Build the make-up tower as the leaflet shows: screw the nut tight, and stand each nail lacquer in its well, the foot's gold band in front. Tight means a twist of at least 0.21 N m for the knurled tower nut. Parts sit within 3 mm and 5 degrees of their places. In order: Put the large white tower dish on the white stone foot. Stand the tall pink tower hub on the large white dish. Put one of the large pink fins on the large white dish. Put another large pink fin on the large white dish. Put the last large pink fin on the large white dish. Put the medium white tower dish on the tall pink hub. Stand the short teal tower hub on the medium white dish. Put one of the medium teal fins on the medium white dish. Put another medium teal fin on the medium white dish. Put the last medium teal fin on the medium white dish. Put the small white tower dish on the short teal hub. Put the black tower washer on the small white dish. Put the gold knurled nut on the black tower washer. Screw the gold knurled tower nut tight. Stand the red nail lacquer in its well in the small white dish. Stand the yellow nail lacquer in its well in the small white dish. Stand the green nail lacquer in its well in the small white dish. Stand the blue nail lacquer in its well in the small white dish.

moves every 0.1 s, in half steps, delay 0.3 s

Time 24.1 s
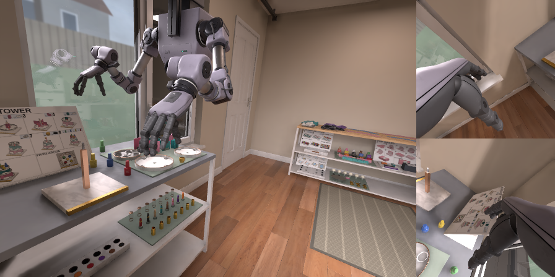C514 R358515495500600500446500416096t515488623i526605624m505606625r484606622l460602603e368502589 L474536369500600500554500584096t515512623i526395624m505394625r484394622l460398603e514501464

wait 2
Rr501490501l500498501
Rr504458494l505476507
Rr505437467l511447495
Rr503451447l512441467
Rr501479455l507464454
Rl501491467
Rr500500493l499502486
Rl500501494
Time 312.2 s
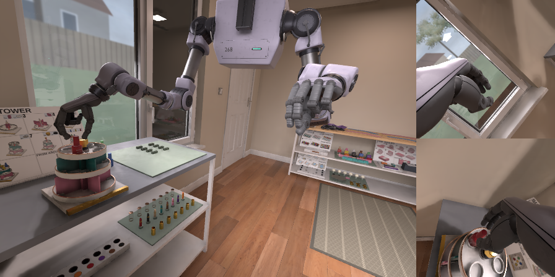C514 R400539397496600492411493454028t515525624i522569625m505569625r489540566l473538559e469513478 L547514347467582453569554547015t515468624i522438625m505438625r489460566l473462560e614516448

R461548595501500502500
R459550597
R459552597503500500500
R459550597503500500500
R459550594
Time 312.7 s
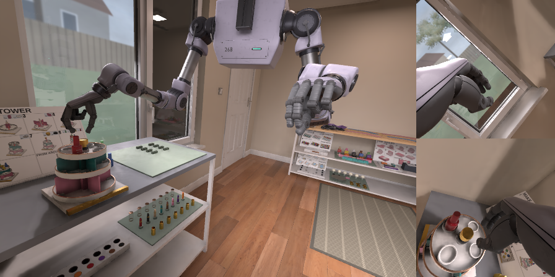C514 R391544418495600494411493454028t515525624i522569625m505569625r489540566l473538559e459514502 L547514347467582454569554547015t515468624i522438625m505438625r489460566l473462560e614516448

R461550593501500502500
R461550595
R461550595501500502500
R463552591501500502500
R467556581503500500500
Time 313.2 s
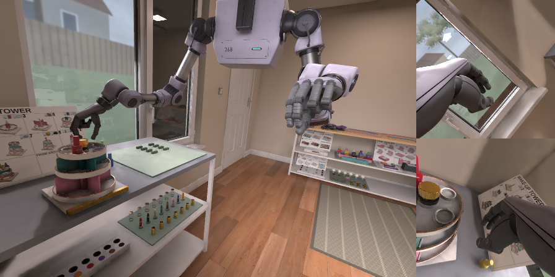C514 R381557442495600496411493454028t515525624i522569625m505569625r489540566l473538559e450507527 L547514347467582454569554547015t515468624i522438625m505438625r489460566l473462560e614516448

R479554553
R491548521501500502500
R500532503
hold
hold
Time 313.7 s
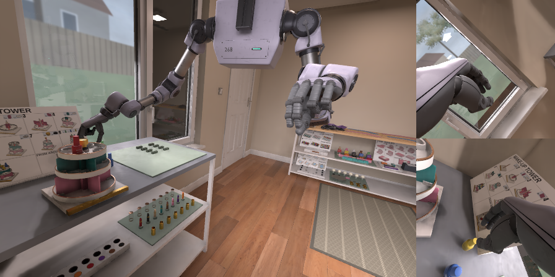C514 R373570461494600497412494454028t515525624i522569625m505569625r489540566l473538559e448502535 L547514347467582454569554547015t515468624i522438625m505438625r489460566l473462560e614516448

hold
R500514500
R500528503
R500536503
R501534502
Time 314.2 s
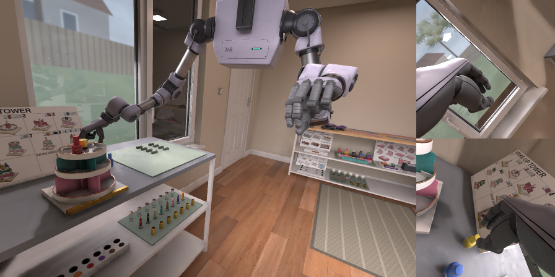C514 R373573461494600497412493454028t515525624i522569625m505569625r489540566l473538559e449504534 L547514347467582453569554547015t515468624i522438625m505438625r489460566l473462560e614516448

R500530500
R500528500
R500518500
hold
hold
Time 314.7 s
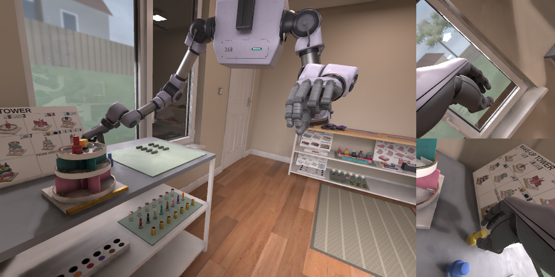C514 R373581462494600497412493454028t515525624i522569625m505569625r489540566l473538559e452507529 L547514347467582453569554547015t515468624i522438625m505438625r489460566l473462560e614516448

Rt500502500i500498500m500499500
Rt500505500i499495500m500495500
Ri499495500
Rt500505500i499494500m500495500
Rt500504500i499494500m500495500
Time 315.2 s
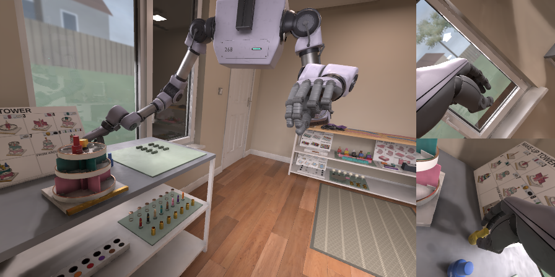C514 R373583462494600497412493454024t515527624i522567626m505567625r489540566l473538559e452507528 L547514347467582453569554547015t515468624i522438625m505438625r489460566l473462560e614516448

Rt500504500i499494500m500495500
Rt500504500i499494500m500495500
Rt500499500i499494500m500495500
Rt500499500i500499499m500495500
Rt500503499i500496499m500499500
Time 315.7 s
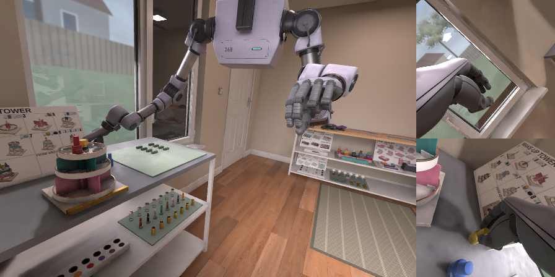C514 R373583462494600497412493454011t515533625i521558626m505559625r489540566l473538559e452507528 L547514347467582453569554547015t515468624i522438625m505438625r489460566l473462560e614516448

R500498500t502517495i499493497m500497497r500500499l500500499
R500482500t503527490i499487495m500492495r500500497l500500497
R500466500t503524491m500491495
R498458501t503522492r500500497l500500498
R500462500i499487495r500500497l500500498
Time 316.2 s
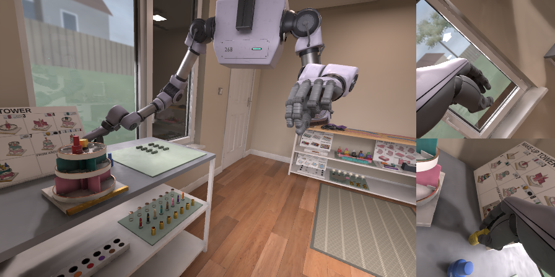C514 R373582462494600497412493454007t515534624i521556626m505557625r489540564l473538558e452507529 L548514347467582453569554547015t515468624i522438625m505438625r489460566l473462560e614516448

R502474499499500498500l500500498
Rr500500497l500500498
hold
Rr500501497l500501498
R500498497
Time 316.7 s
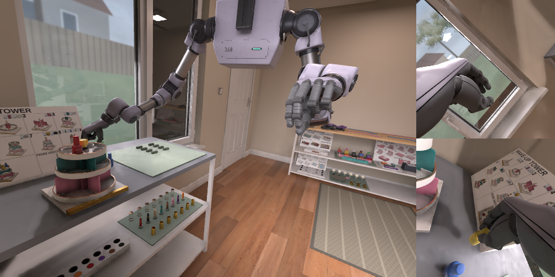C514 R373574462494600497412493454007t515534624i521556626m505557625r489540560l473538554e449504534 L547514347467582453569554547015t515468624i522438625m505438625r489460566l473462560e614516448

R512482489500494500500
R525462477498488501500r500501499l500501499
R540442463497480500500
R551430455499474498500
R558420448497470500500t504525490i499485494m500489495r500501499l500501499
